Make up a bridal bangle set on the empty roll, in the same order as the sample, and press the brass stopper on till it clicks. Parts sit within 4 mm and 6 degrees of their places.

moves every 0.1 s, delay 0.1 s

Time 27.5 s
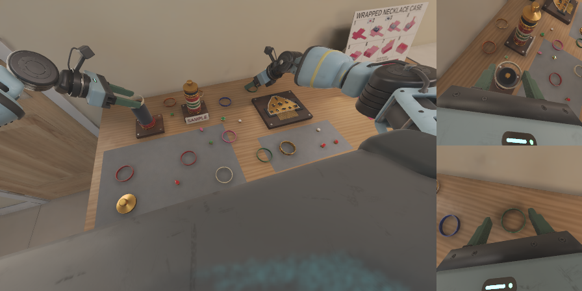C558 R543614412457576548574500567078e595551318 L429585351557571542560500420058e375539255

R501504502 L500530500
R502508504500501500497 L500536500e503514502
R502511503 L500534500
R501511501500500500494 L500527500
R501508500 L500516499
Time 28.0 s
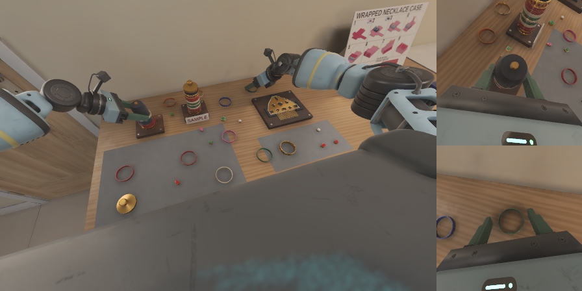C558 R543617413458576549575500566075e593552318 L429602351557571542560499420058e376547256

R500503500 L500506500
R499501500 L500501500
hold
hold
R500500500500500500482 L500500500500500500520
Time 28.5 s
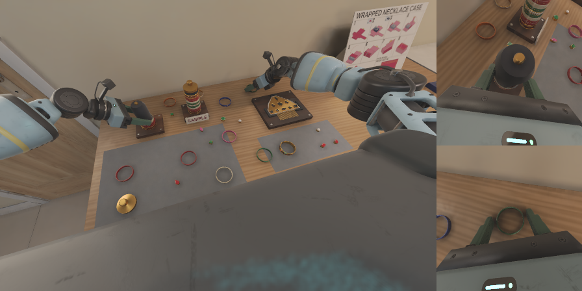C558 R543620413458576549575499566070e592554318 L429606351557571542560500420058e377549256

hold
hold
hold
R500498500 L498499499
R497485498 L490491493
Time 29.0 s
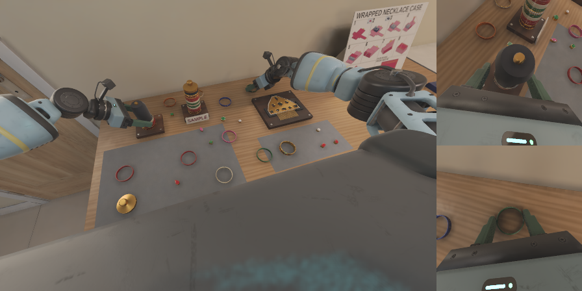C558 R543620413458576549575500566058e592554318 L429606351557571542560500420078e377549256

R492471496500500500490 L483483484
R482462490500499500500 L485482469500503500500
R472461484499497500500e505471501 L492487457500506500500
R466463481499496500500 L504493452500510500500
R463466480500496500500 L514497450500513500500e487495473
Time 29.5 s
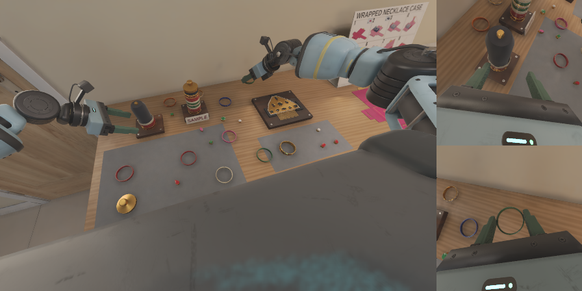C558 R534602408456577547573500568058e596543318 L423599336559571539555500416078e369546244

R460469479500495500500 L522498452500514500500
R459471478500495500500 L526498454499515500500
R458473477500495500500 L529499454499515500500
R457475477499495500500 L528499456500514499500
R456476477499494500500 L524499461500511499500
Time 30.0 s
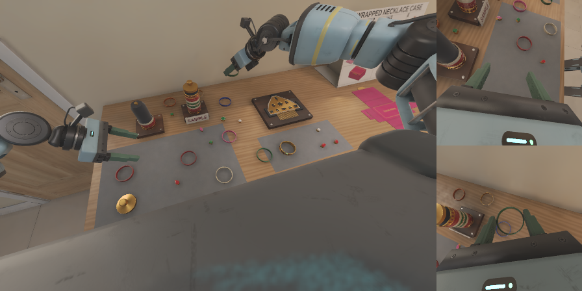C558 R514587398453577544568499573058e593532319 L435598312566571524533500406078e363545232

R455478476500494500500 L519500468499508500500e497498491
R455481476500494500500 L511501480499505500500e498496495
R454484475500494500500 L505501491
R453487475500494500500e473489504 L502500497
R452490475500494500500e471490503
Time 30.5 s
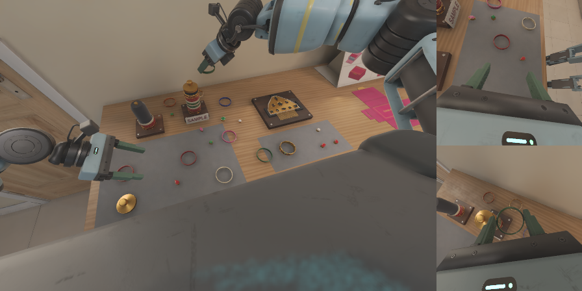C558 R489576385449577538559500580058e581526322 L443598298569571515521500402078e362544228

R452494474500494500500e467492503
R452498474500495500500 L500500500
R452502474500495500500
R452506474500495501500
R453509475500495501500
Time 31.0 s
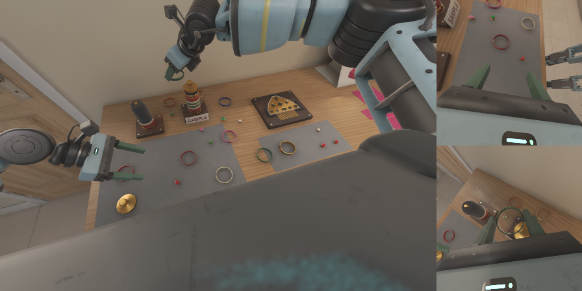C558 R462574370445577532550500586058e563522323 L443598297569571514521500402078e362544228

R453511475500495500500
R454513475500495500500e460504494
R455515475500496500500e460506492
R460513479501497500500
R468512483501498500500
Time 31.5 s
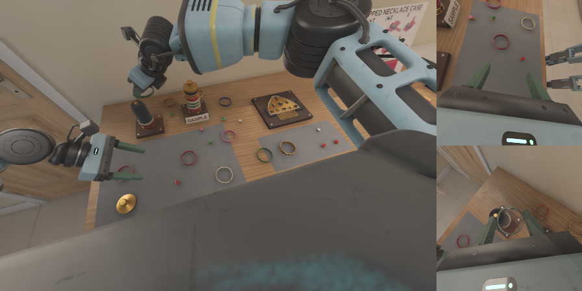C558 R434581355442577527542500591058e541526321 L444598297569571514521500402078e362544228

R481507490500499501500
R491504495500499501500
hold
R499500499
hold
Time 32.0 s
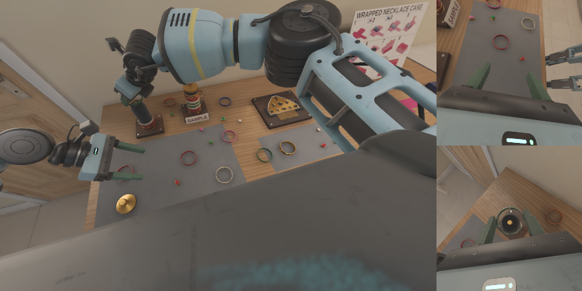C558 R426583351441576526540500592058e532529318 L444598297569571514521500402078e362544227

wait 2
R501507498
R501514497
R501519498
R500522499499500500500
R500529499
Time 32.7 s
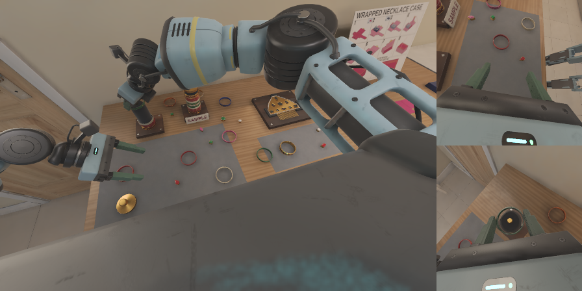C558 R427589351441577526540500592058e532531319 L444598297569571514521500402078e362544228

R500533500
R500531500
R500524500
R500515501
R500506500500500500520
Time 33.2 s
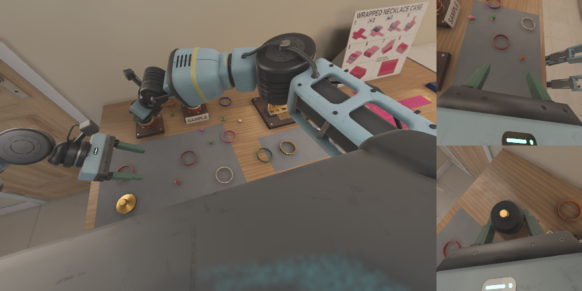C558 R427603350441577525540500592058e531540318 L444598297569571514521500402078e362544227

hold
R500500500
hold
R502499499
R512490494
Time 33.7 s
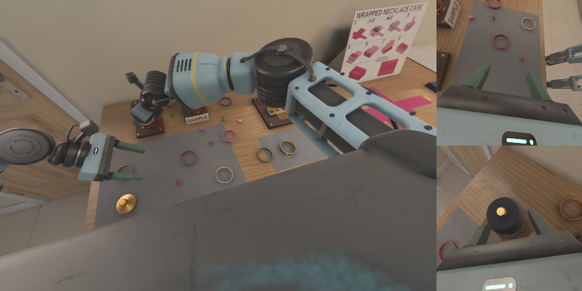C558 R427606350441577526540500592078e530541318 L443598297569571514521500402078e362544227

R524480490e526476510
R533472489500501500500e535468510
R538468489500501500500
R541467495500502500500
R543468501500502500500
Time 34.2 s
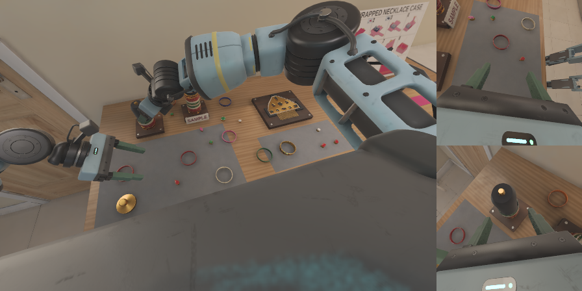C558 R440594346441576527541500591078e545529322 L443598297569571514521500402078e362544227

R545471508500502501500e546478500
R546474515500502501500e546483498
R546480521500503501500e544491497
R546487524500503500500e542498496
R544487529501503501500e539499494
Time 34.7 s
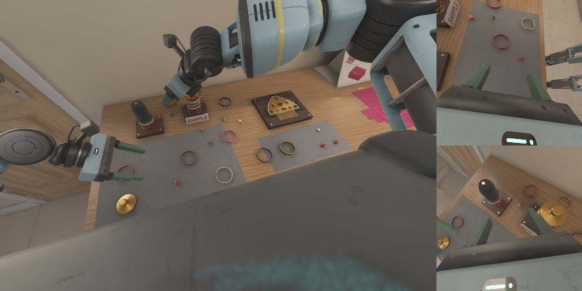C558 R465580351441575530545500589078e570519322 L444598297569571514521499402078e362544227

R543492532500503501500e536501493
R541501535500503501500
R538506539501503501500
R530511542501503501500
R522519544500503501500
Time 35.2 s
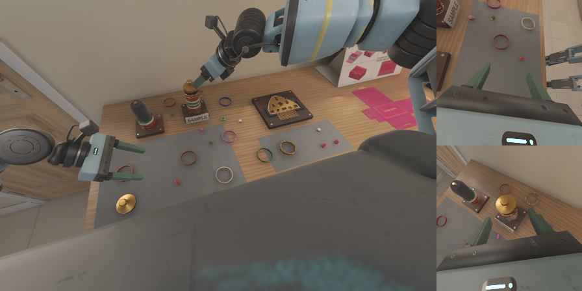C558 R488577369441573534550500586078e589522319 L444598297569571514521500402078e362544227

R510527543501503501500
R498533541501503501500
R486536536501503500500
R477537530501503500500
R470537524501503501500
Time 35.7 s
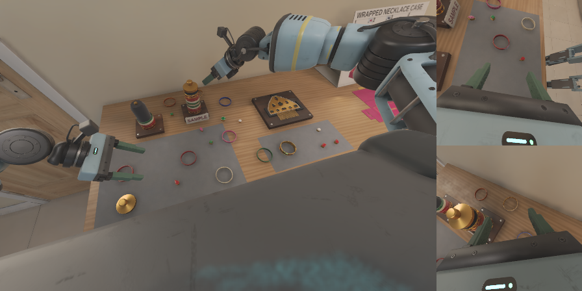C558 R491592391442573537555500584078e581536323 L444598297569571514521500402078e362544227

R467537521502503501500
R469533515
R474526510501501501500
R483517505
R492509502
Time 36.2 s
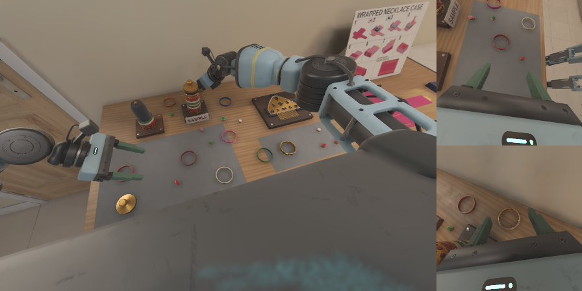C558 R477611402443571540558500582078e557551323 L444598297569571514521500402078e362544227

R497503501501501500500
hold
hold
hold
hold
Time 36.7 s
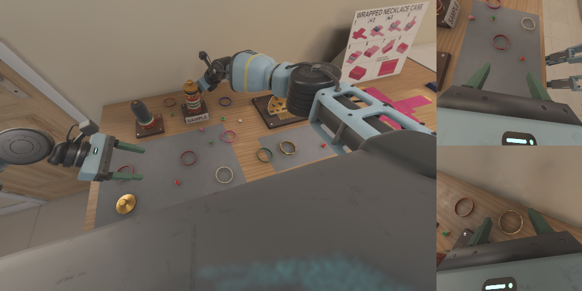C558 R474614402443571542559500581078e553553323 L444598297569571514521500402078e362544227

R499506499
R497511499499500500497
R497513500
R499511501500500500493
R500508500
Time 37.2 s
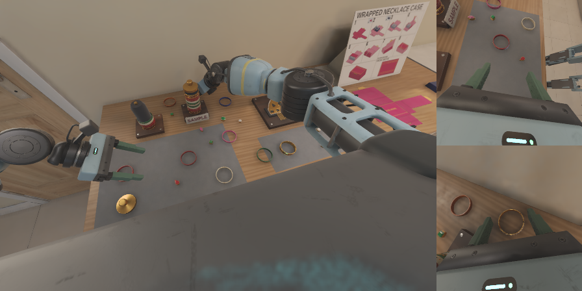C558 R474618402443571541559500581070e551556322 L444598297569571514521500402078e362544227

R500503500
hold
hold
R500501500500500500482
hold
hold
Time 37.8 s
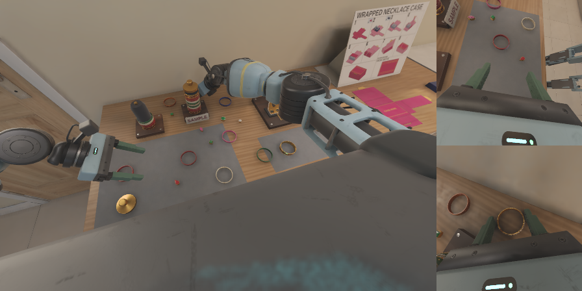C558 R473620402443571541559500581063e550558321 L444598297569571514521500402078e362544227

hold
R504494500
R510483499500500500490
R514469498e527474507
R515459496500499500500e529468506
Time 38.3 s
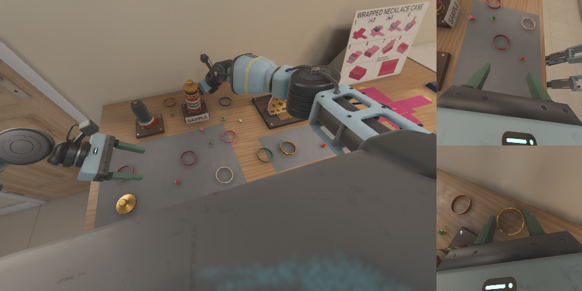C558 R476615402443571541559500581058e554555322 L444598297569571514521500402078e362544227

R509454494500498500500e523468505
R498454492499498500500e513470503
R484457489499498500500
R473462486500498500500
R464469483500498500500
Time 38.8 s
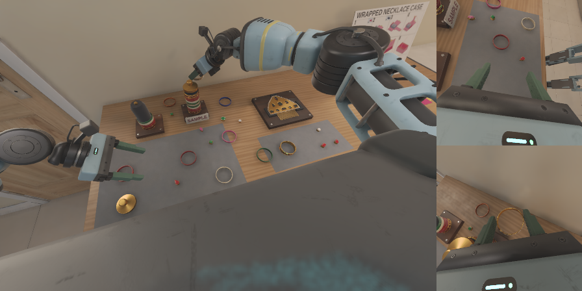C558 R475590398441571539556501583058e563538325 L444598297569571514521500402078e362544227

R461477480500498500500
R459482477500497500500
R460487474500497500500
R460492471500498500500
R461496467500498500500
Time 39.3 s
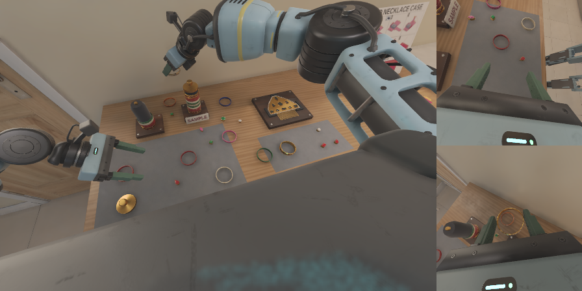C558 R453580385440571537552500585058e551530324 L444598297569571514521500402078e362544227

R464499464500498500500
R468501462500498500500
R471504460500497500500e482487493
R473506458e483487492
R477507460500498500500e484490493
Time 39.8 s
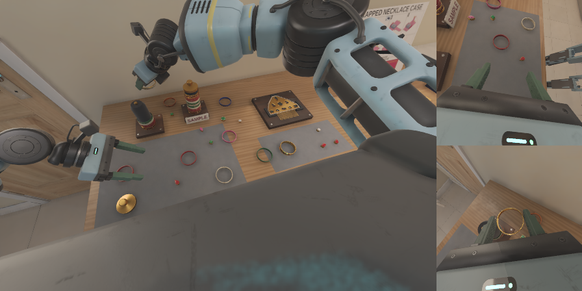C558 R435580365439571534549500587058e540525320 L443598297569571514521500402078e362544228

R482506465
R488505475
R493501487
R498502494
R499501498
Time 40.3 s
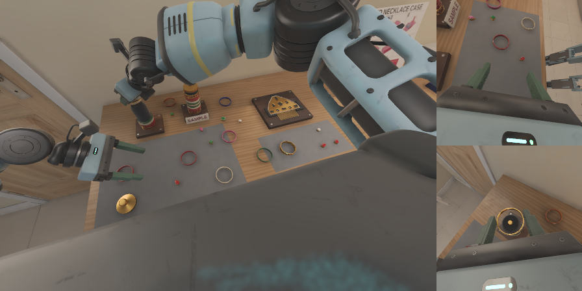C558 R427582351438571534548500588058e533521317 L444598297569571514521500402078e362544227

hold
hold
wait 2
R500507499
R500514499
R499518499
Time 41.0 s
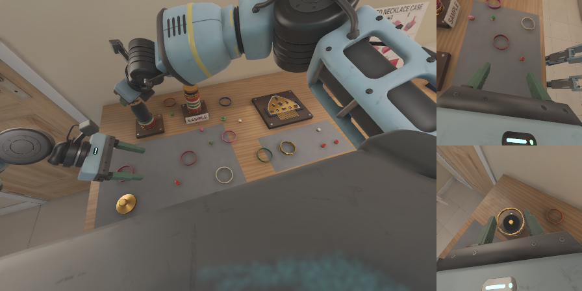C558 R427584350438571533548500588058e533521317 L444598297569571514521500402078e362544227

R499519501
R500525501
R500530500
R500528499
R500523500
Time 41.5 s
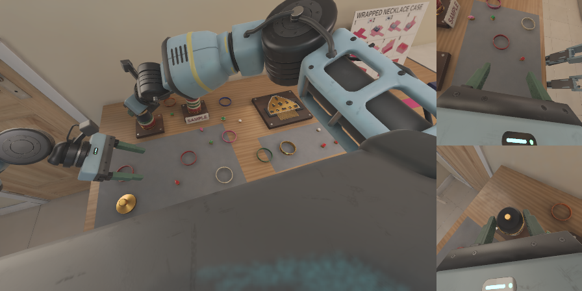C558 R427596350438571533548500588058e531529318 L444598297569571514521500402078e362544227

R500514500
R500506500500499500520
hold
R501500500500500500500
R500500500
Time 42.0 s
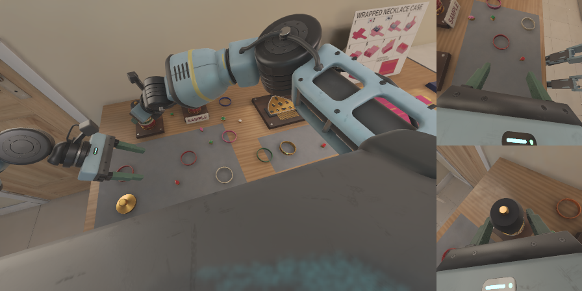C558 R427603350438571533547500588077e530533318 L444598297569571514521500402078e362544227

hold
Re503507501
R500500499e508519504
Re509525504
Re508527503
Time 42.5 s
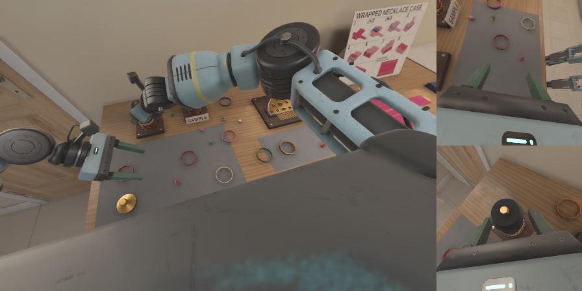C558 R427603350438571533547500588078e532537319 L443598297569571514521500402078e362544228

R499499500e507526501
Re506528499
Re505527498
Re503527496
Re502527494
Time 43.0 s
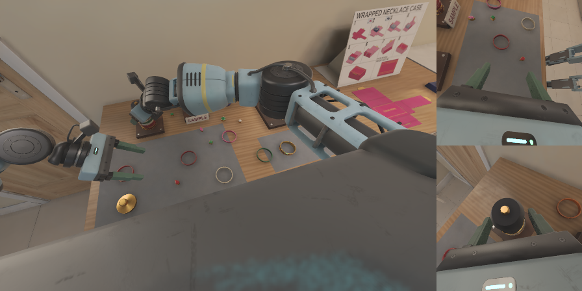C558 R427603350438571533547500588078e535552319 L443598297569571514521500402078e362544228

R499499500e500526493
Re499527492
R499500499e498526490
Re496524489
Re495524487
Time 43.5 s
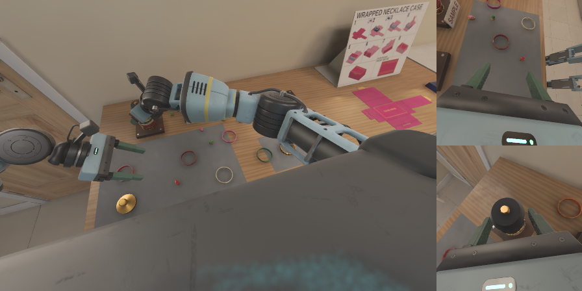C558 R427603350438571533547500588078e535567315 L444598297569571514521500402078e362544227

R506496497e502520492
R517486491e516510501
R530482487500499500500
R541484483500496501500
R547492482500494500500
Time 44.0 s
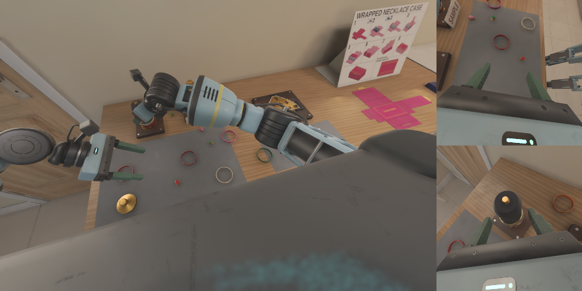C558 R434598347438571533547500588078e541575313 L443598297569571514521500402078e362544228

R550498483499492500500
R550502484499490500500
R551506484499489500500
R551508485499489500500
R551509485500488500500
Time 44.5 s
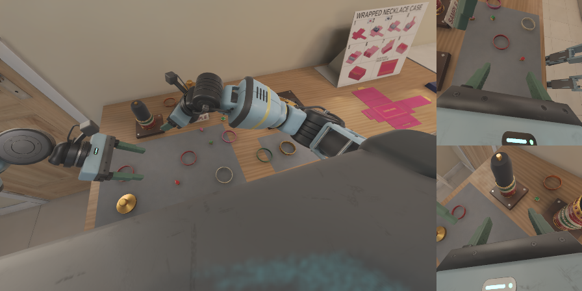C558 R461597338433570523533500595078e570579314 L443598297569571514521500402078e362544228

R551509485500487500500
R551510485499487499500
R551510485499487500500
R551510485499487500500
R552509486499487500500
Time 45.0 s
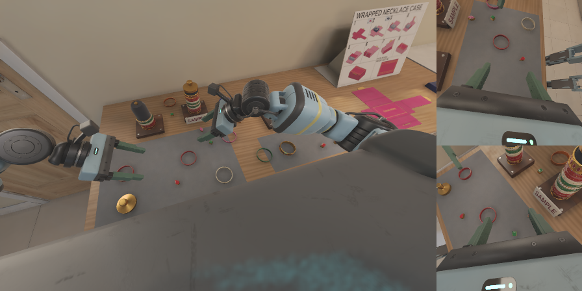C558 R489602329430571507510500600078e600577306 L443598297569571514521500402078e362544228

R551509486500487500500
R551511486500488500500
R551511486500489500500
R551512486499489500500
R551512487500489500500
